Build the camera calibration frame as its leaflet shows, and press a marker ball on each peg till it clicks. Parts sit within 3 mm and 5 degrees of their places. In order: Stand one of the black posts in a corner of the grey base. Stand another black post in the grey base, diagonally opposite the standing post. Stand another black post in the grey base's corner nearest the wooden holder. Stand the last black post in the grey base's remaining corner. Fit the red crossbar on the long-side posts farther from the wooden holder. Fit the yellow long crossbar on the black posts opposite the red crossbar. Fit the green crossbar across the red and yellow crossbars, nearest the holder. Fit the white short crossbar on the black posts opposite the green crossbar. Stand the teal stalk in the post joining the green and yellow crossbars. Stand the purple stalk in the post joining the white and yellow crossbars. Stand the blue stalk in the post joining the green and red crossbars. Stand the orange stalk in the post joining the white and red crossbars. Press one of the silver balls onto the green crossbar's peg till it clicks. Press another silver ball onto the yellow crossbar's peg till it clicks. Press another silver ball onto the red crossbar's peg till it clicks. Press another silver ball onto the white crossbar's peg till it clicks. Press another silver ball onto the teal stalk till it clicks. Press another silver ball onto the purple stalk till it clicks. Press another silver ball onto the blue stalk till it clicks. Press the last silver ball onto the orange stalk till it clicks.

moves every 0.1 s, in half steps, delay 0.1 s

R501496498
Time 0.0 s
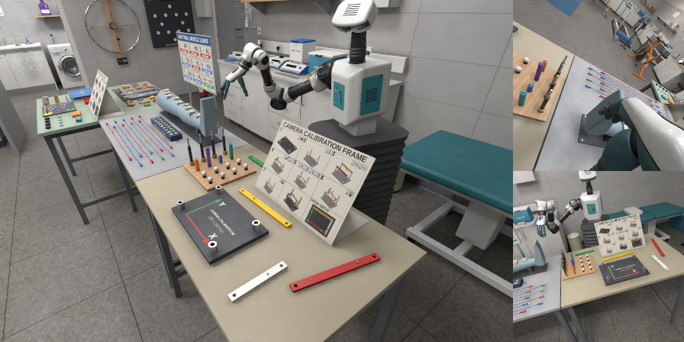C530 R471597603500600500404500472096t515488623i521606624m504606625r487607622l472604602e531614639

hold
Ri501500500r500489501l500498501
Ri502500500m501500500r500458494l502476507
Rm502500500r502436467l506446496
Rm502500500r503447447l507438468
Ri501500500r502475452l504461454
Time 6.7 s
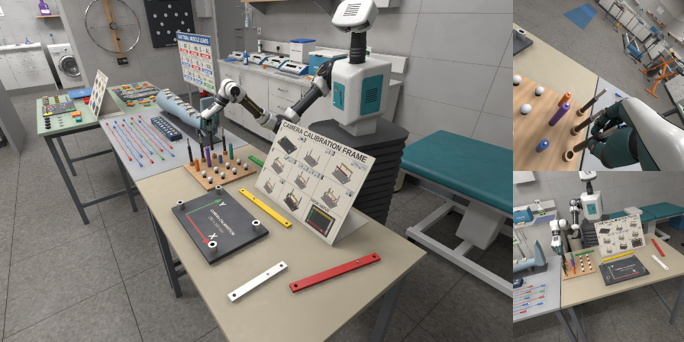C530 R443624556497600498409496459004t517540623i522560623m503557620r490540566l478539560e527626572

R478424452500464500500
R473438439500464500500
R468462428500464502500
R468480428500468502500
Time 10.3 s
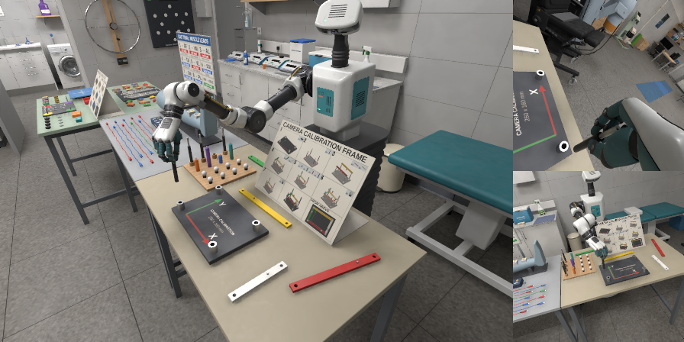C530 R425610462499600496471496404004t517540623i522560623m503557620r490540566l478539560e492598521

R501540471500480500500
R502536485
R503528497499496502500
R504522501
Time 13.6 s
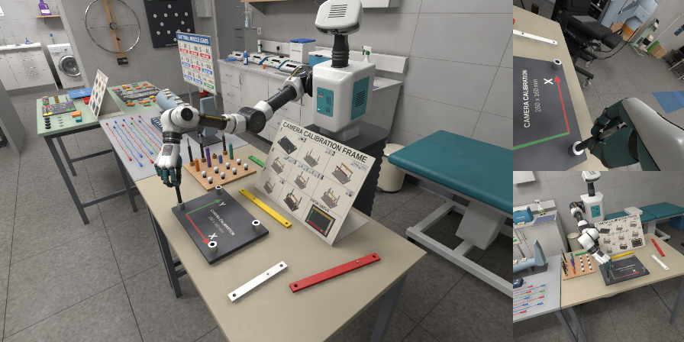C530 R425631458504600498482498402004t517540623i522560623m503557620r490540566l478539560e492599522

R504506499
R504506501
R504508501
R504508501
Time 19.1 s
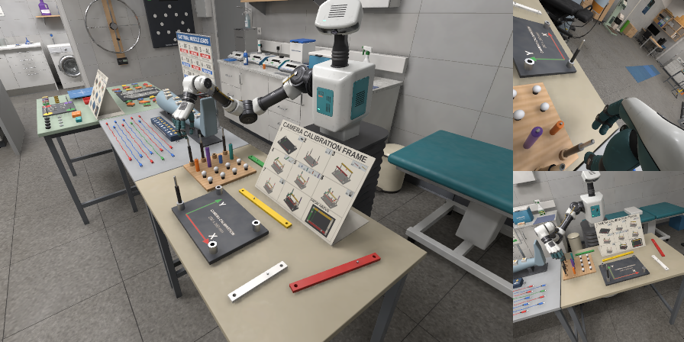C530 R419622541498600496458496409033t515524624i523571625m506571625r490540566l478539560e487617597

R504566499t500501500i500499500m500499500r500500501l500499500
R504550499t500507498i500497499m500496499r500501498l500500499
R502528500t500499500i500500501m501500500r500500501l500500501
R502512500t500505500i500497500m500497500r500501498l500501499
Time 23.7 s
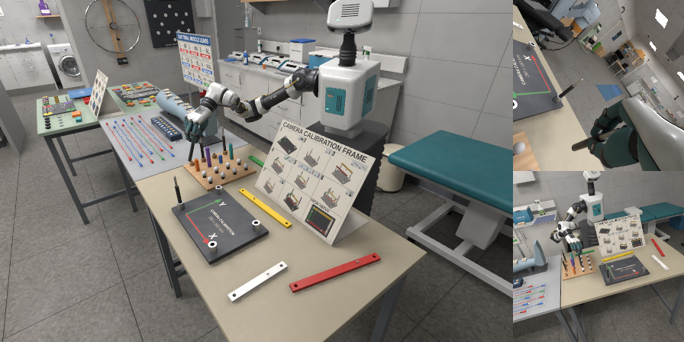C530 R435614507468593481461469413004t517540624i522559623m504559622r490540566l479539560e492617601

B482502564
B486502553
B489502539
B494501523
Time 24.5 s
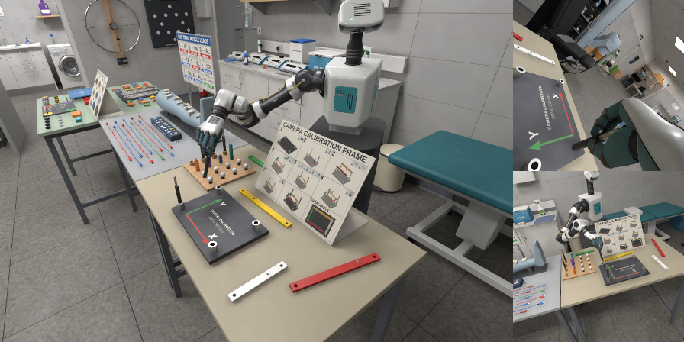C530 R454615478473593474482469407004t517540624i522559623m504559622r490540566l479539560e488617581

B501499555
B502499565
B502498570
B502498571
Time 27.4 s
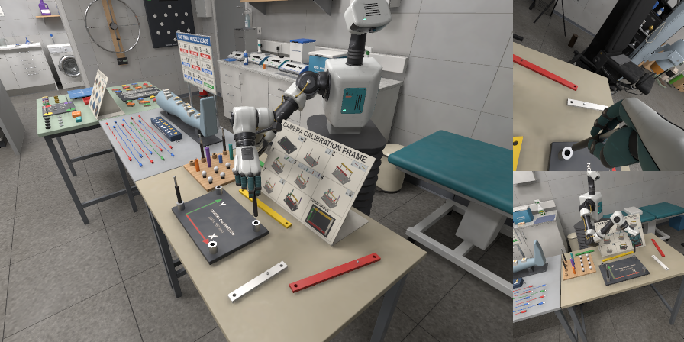C530 R494621426500600497509497400004t517540624i522559623m504559622r490540566l479539560e494623513

hold
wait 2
R504496501
hold
hold
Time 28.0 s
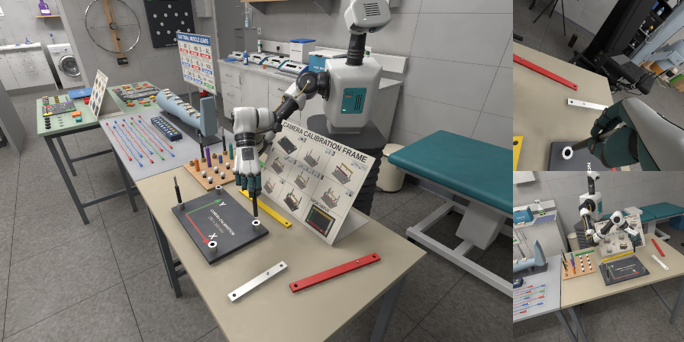C530 R494621426500600497509497400004t517540624i522559623m504559622r490540566l479539560e494623513

hold
R502500501
R502504501
R502508501500500502500
R505508503502500501500
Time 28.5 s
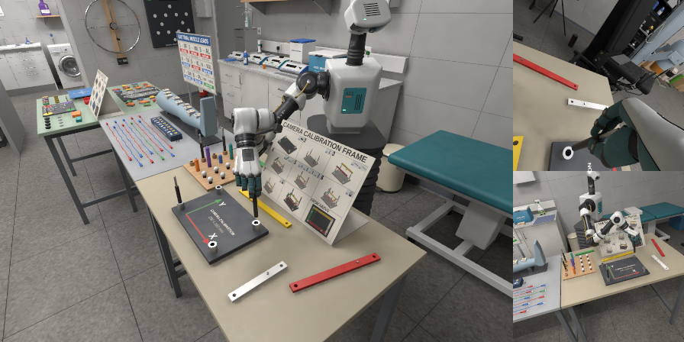C530 R494621426500600497509497400004t517540624i522559623m504559622r490540566l479539560e495624513

R505508503502500501500
R503508503502500501500
R503508503
R503508503502500501500
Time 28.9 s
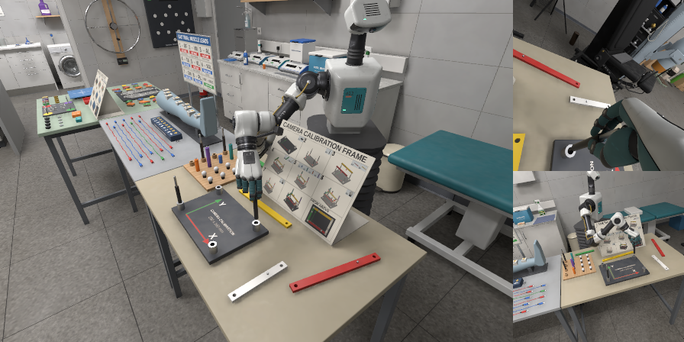C530 R494624426499600498509498400004t517540624i522559623m504559622r490540566l479539560e496625513

R503508503
R502510501
R502510501
R502508501
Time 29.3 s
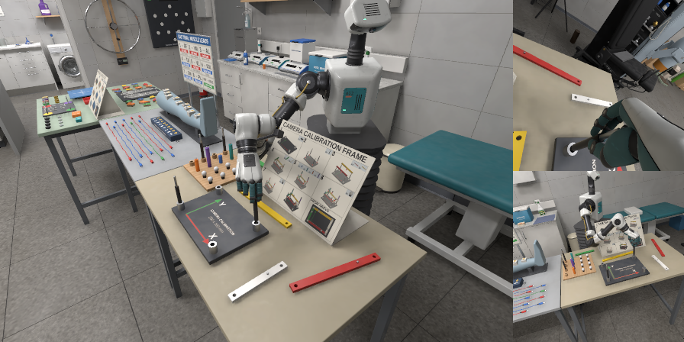C530 R494626426499600499509499400004t517540624i522559623m504559622r490540566l479539560e497626514

R502506501
R502504501
R502504501
R502504501
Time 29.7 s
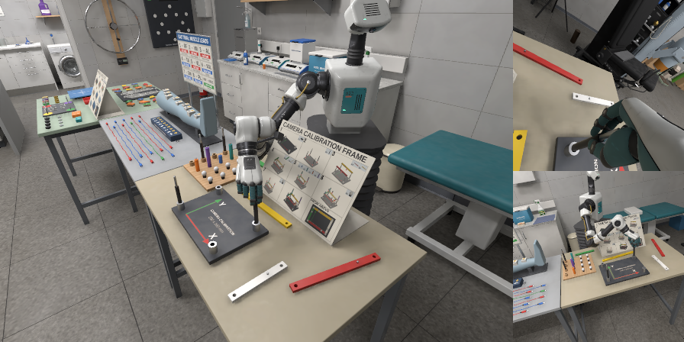C530 R494628426499600499509499400004t517540624i522559623m504559622r490540566l479539560e497627515

R502506501
R502506501
R502506501
R502508501
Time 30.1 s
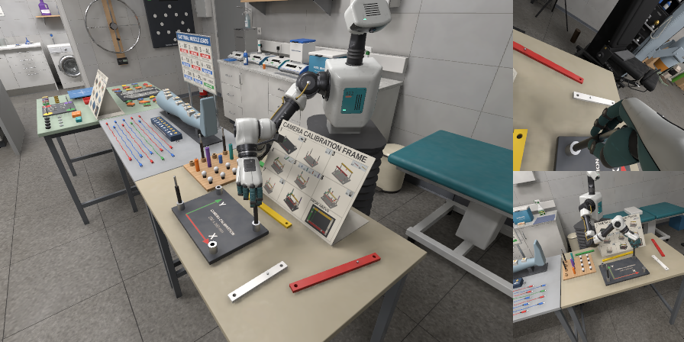C530 R494630426499600499509499400004t517540624i522559623m504559622r490540566l479539560e497628515

R502508501
R502508501
R502506501
R502508501
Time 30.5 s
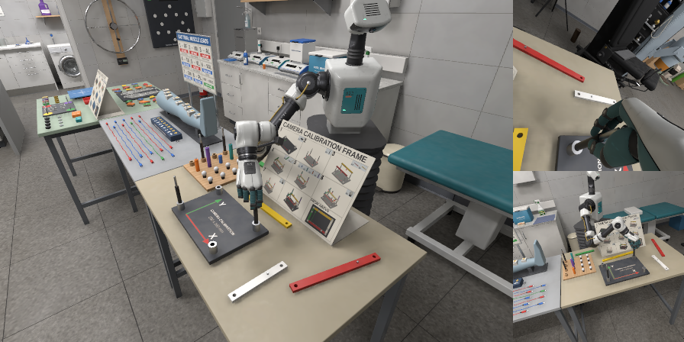C530 R494632426499600499509499400004t517540624i522559623m504559622r490540566l479539560e498629516

R502508501
R502508501
R502508501
R502508501
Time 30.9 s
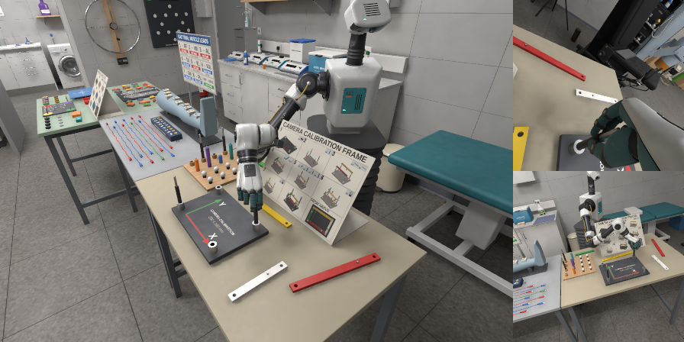C530 R494635426499600499509499400004t517540624i522559623m504559622r490540566l479539560e498629517

R502504501
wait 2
Rt500511496i499495498m501494497
Rt500504499i500498499m500498499
Rt500499500i500501500m500501500
Rt500497500i500503500m500503500
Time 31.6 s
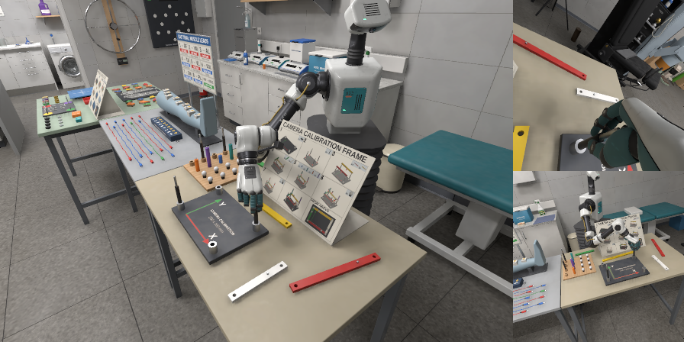C530 R494636426499600499509499400005t517540624i522559623m504560622r490540566l479539560e499630518

Rt500495500i500505500m500505500
Rt499482500i500515501m501515502
Rt498483500i501514502m502515503
Rt498488501i501507502m502508503
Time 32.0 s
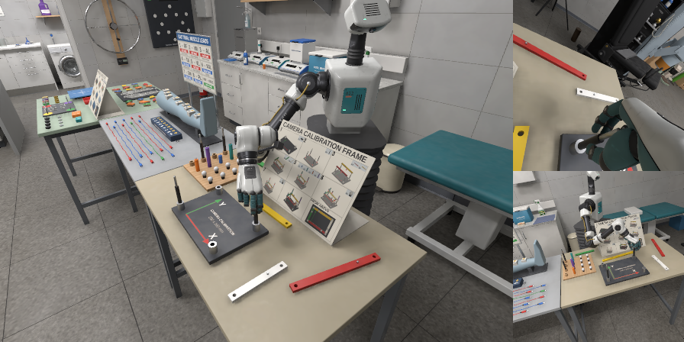C530 R494636426499600499509499400025t517529624i523569624m504569623r490540566l479539560e498630518

Rt499496500i501500501m502499501
Rt499499500
Rm500498500
hold
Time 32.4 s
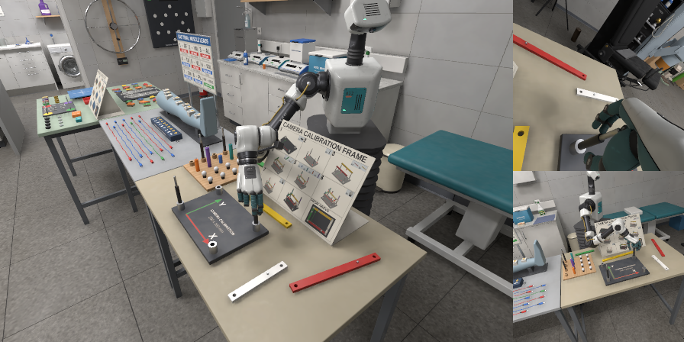C530 R494636426499600499509499400036t515522624i524573625m506572625r490540566l479539560e499630518

R502494501
R502490501500494500500
R502484501500488500500
R500478502498484500500
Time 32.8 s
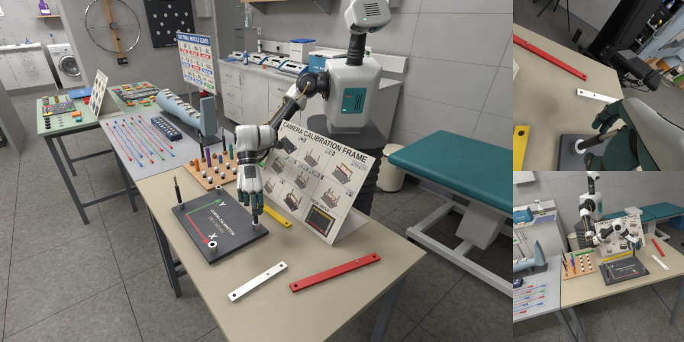C530 R494635426499600499512499401036t515521624i524572625m506572625r490540566l479539560e498630518

R501474504498482500500
R501472504500480500500
R502470501500480500500
R502468500
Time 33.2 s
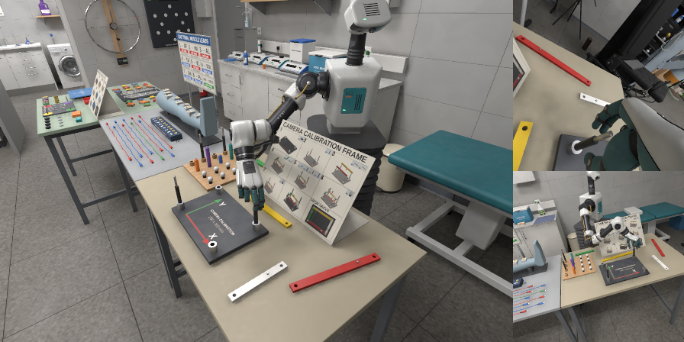C530 R494631426499600499524499403036t515521624i524572625m506572625r490540566l479539560e495626517

R502466501
R502456501500502500500
R503444505500506500500
R507434519498516500500
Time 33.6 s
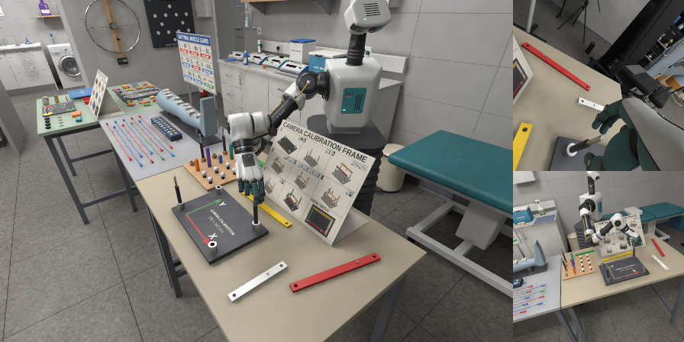C530 R494624426499600498526499404036t515521624i524572625m506572625r490540566l479539560e493623515

R511432536498526499500
R511440545498528499500
R510456541498524499500
R508476525
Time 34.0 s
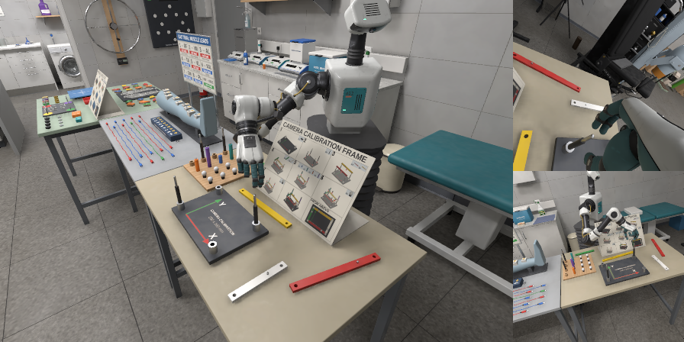C530 R495613433499600497511497401036t515521624i524572625m506572625r490540566l479539560e488618517

hold
R504496501
R502496500
hold
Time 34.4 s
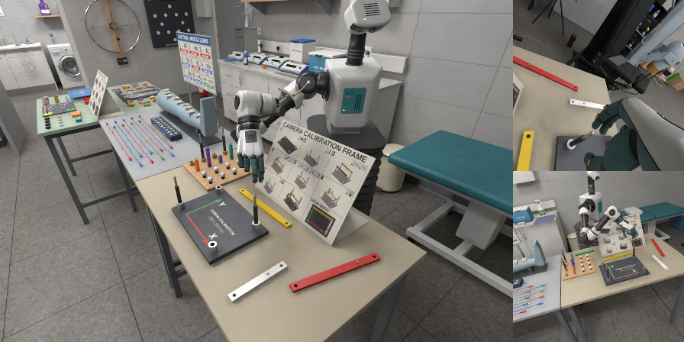C530 R496611434499600497507497400036t515521624i524572625m506572625r490540566l479539560e485615521

B499500497
B496499489
B491498477
B486498464
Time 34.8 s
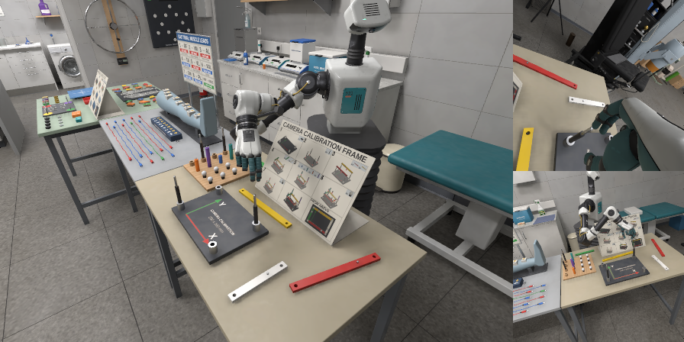C530 R493611437499600497505497400036t515521624i524572625m506572625r490540566l479539560e485615523

B482497453
B478496443
B475496436
B472496428
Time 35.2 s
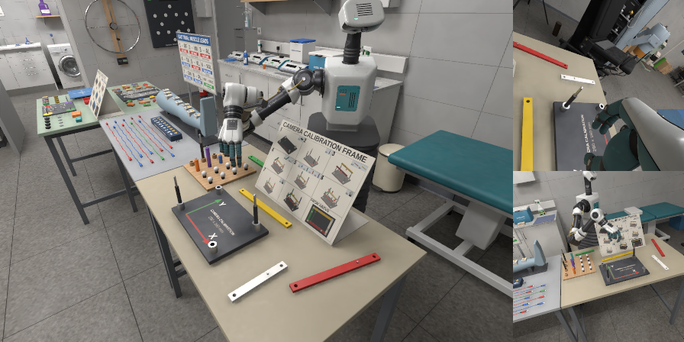C530 R478611463499600497491497400036t515521624i524572625m506572625r490540566l479539560e481615546

B471496423
B470496420
B469496421
B470496424
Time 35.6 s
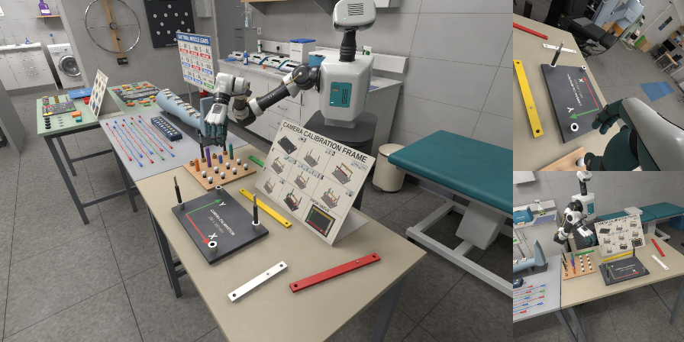C530 R461611505498600497468497405036t515521624i524572625m506572625r490540566l479539560e483615584

B472497429
B475497434
B478497442
B482497452
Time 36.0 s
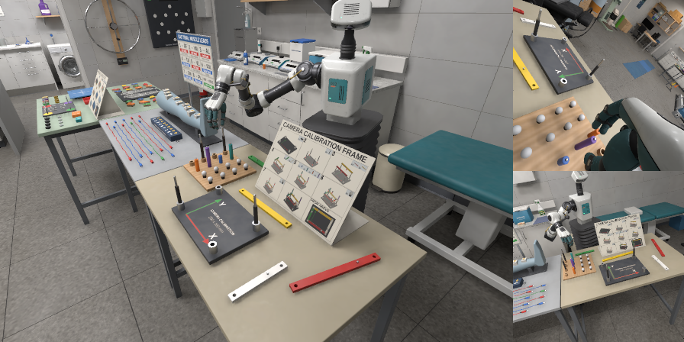C530 R455611546498600497450496414036t515521624i524572625m506572625r490540566l479539560e493615619

B486498463
B491498475
B496499488
hold
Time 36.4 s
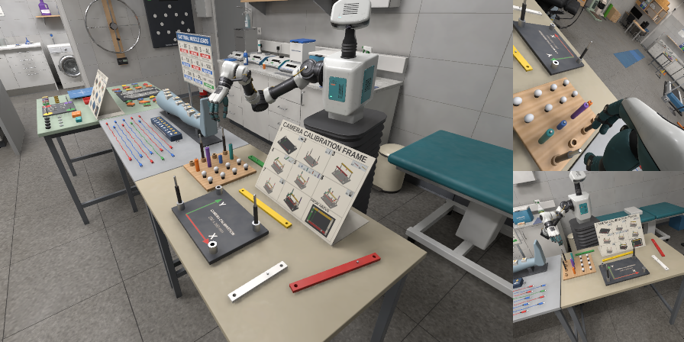C530 R455611565497600497441496419036t515521624i524572625m506572625r490540566l479539560e502615637

hold
hold
hold
hold
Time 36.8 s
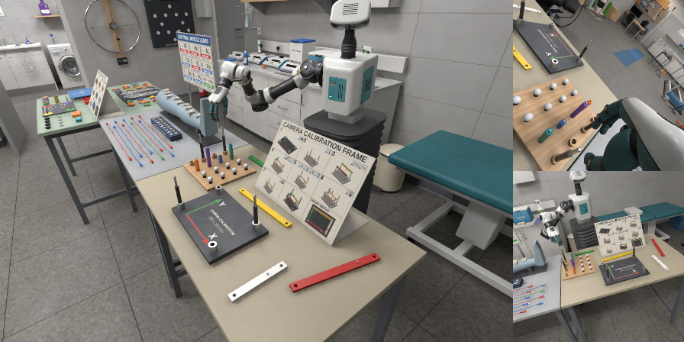C530 R454611565497600498441497419036t515521624i524572625m506572625r490540566l479539560e502615638

R512502505500506500500
R518512508498510500500
R516522506498510500500
R509526504498506500500
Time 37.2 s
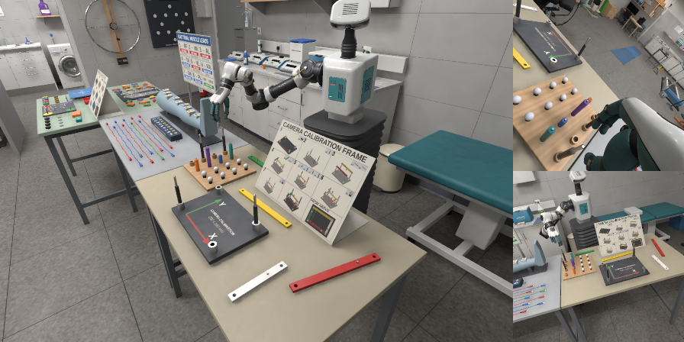C530 R456613566497600497438496422036t515521624i524572625m506572625r490540566l479539560e503614641

R504524499500504500500
R504518499
R503510497
R502502500500500500500
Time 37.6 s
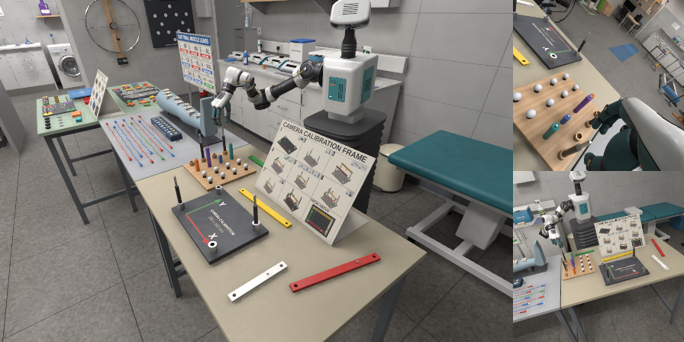C530 R457618566497600497436496423036t515521624i524572625m506572625r490540566l479539560e505615645

hold
hold
hold
R501518498t500501500i500499500
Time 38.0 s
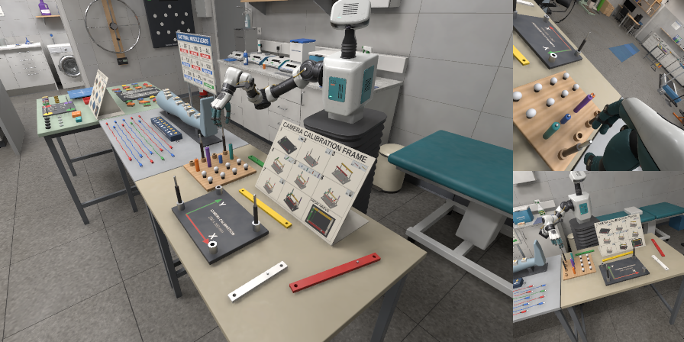C530 R457618566497600497436496423036t515521624i524572625m506572625r490540566l479539560e505615645

R501540498t500507499i500496499m500497499r500500499l500500499
R503564497t500502500i500499500m500499500r499500500l501500500
R503572497t501508498i500496499m500496499r500500498l500500499
R503566497t500500501i500501500m500500501r500500501l500500501
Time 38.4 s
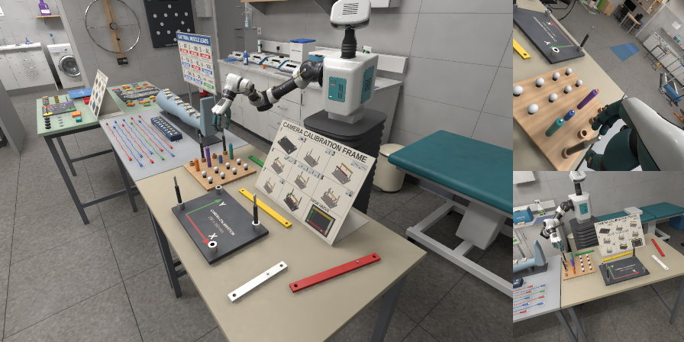C530 R457627566498600497436496423031t515525624i524570625m506571625r490540566l479539559e508619646

R501548498t500507499i500497500m500497500r500500499l500500499
R502528500t500499501i500501501m500500501r500500501l501500500
R502512500t500507499i499496500m500496499r500500498l501500498
R502502500t500496501i500500501m501500500r500500501l500500501
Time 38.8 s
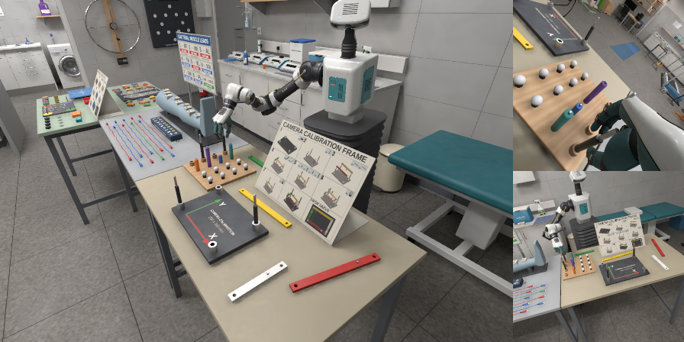C530 R457636566497600497436496423025t515529624i524569625m506569625r490540565l479539559e513624646

Rl500500501
Ri501501500m500501501
hold
hold
Rt500508500i498497500m498496500
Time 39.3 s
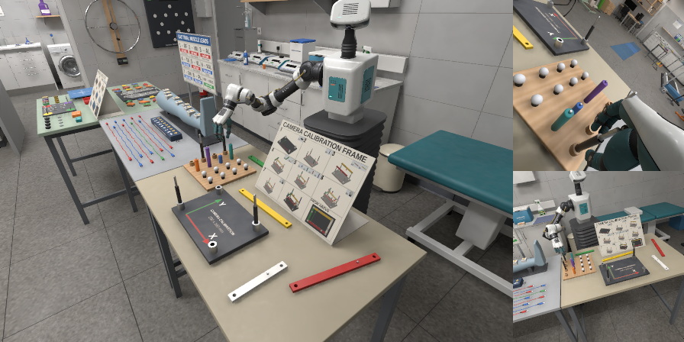C530 R457637566497600497436496423028t515526624i524568625m506568625r490540566l479539560e513625646

Rt501511499i498492498m498492497
Rt501512499
Rt502513498i499492498m499492497
Rt502512497i499492497m500493496
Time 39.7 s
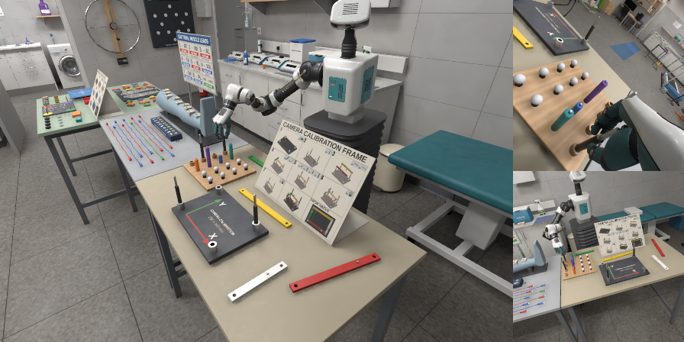C530 R457637566497600497436496423010t516536624i522561623m504561623r490540566l479539560e513625646

Rt502513496i499492497m500493496
Rt501516494m501493496
Rt500516494m501494498
Rt499516494
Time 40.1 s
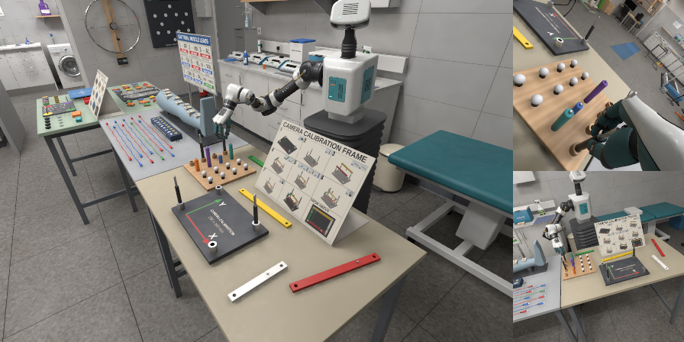C530 R457637566497600497436496423004t518540624i522559623m504559621r490540566l479539560e513625646

hold
hold
R504486499
R504472499
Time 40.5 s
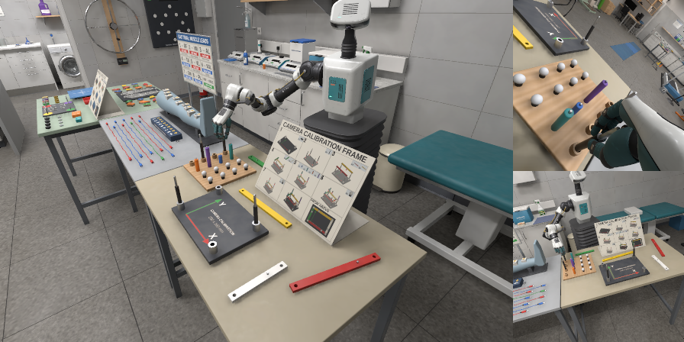C530 R457637566497600497436496423004t518540624i522560623m504559622r490540566l479539560e513625646

R503456497
R501446489
R502442465500496500500
R503444435500494500500
